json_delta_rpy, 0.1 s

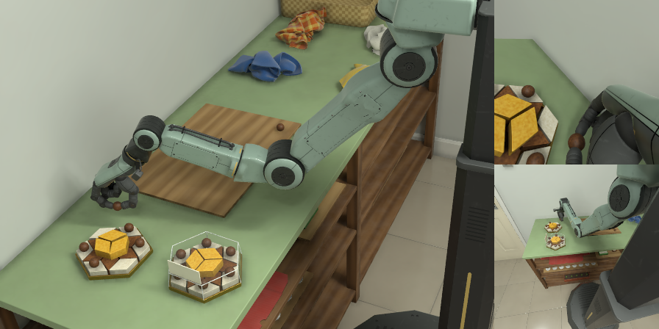R 778 220 854, -1 0 -100, 97 25 -1, 9, tips 23 35 128, 24 75 131, 8 53 81, -13 50 72. Base. Camera -228 1336 1996, 39 -72 -58, -90 -42 -8

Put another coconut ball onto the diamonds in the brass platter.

{"arm": {"position": {"x": 6.5, "y": 15.0, "z": -2.9}, "rotation": {"roll": 0.0, "pitch": 0.0, "yaw": 2.1}, "grip": 0.06}}
